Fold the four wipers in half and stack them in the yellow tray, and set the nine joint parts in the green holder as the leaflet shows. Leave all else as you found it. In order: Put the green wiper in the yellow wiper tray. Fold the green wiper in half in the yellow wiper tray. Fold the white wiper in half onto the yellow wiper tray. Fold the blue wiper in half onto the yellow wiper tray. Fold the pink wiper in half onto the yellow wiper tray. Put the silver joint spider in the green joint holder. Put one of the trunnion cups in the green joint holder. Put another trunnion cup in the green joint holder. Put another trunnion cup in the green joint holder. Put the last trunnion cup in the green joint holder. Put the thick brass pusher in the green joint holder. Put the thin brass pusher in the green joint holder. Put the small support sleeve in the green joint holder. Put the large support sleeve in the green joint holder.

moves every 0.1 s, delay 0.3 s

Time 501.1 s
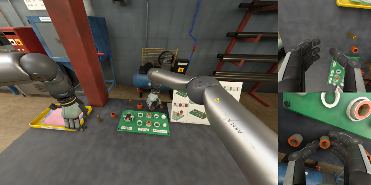C537 R529636383500600501405500468023t500481644i523517646m500521647r477517646e554545313 L429600319500600500510500600023t500521645i523481646m500481646r477481646e371518275 E506537

Rt500504499m500492498
R501496498500501500500t500502500i500502501r500502501
R501489498500503500500m500493499
R499483497500505500500t500502500
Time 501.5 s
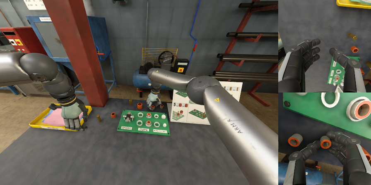C537 R529636383500600501405500468022t500482644i523514645m500522647r477514645e554545313 L429600319500600500510500600023t500521645i523481646m500481646r477481646e371518275 E506537

R497480495500509500500t500501499i500502500m500494498r500502500
R495480493500512500500m500495498
R493483490500515500500t500501499i500502500r500502500e501488498
R489486487500517500500e501487498
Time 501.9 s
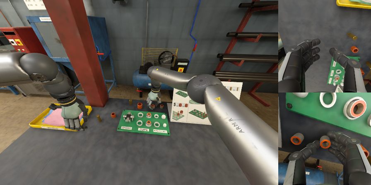C537 R528631382501600500403501474023t500480645i523515646m500521648r477515646e554542313 L429600319500600500510500600023t500521645i523481646m500481646r477481646e371518275 E506537

R487489485500517500500t500505499i500499500m500494498r500499500e502489498
R486493485500517500500t500508498i500497500m500493498r500497500e501491498
R486496486499518501500t500509497i500497499r500497499e499493498
R486498487499517501500t500508498m500492498e497494498
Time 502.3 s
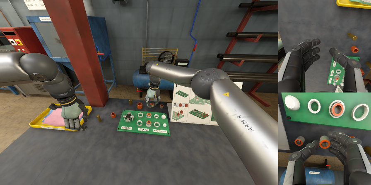C537 R524624378501600501400501497024t500479645i523517646m500520647r477517646e556537312 L429600319500600500510500600023t500521645i523481646m500481646r477481646e371518276 E506537

R485499486500517500500t500506499i500499500m500493498r500499500e495496499
R484499486500518500500t500503499i500501500r500501500e495497499
R483499486500517500500t500502500i500501501e494498499
R483500487500517500500t500501500i500502501m500494499r500502501e493499499
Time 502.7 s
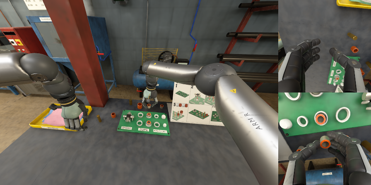C537 R517623373500600500403500523022t500481644i523514645m500521647r477514645e556533311 L429600319500600500510500600023t500521645i523481646m500481646r477481646e371518276 E506537

R484500487500517500500e493501500
R485501488500517501500i500502500m500495499r500502501e494503501
R487502489500517501500t500501499m500496499e494504501
R490504491500517500500e493502500
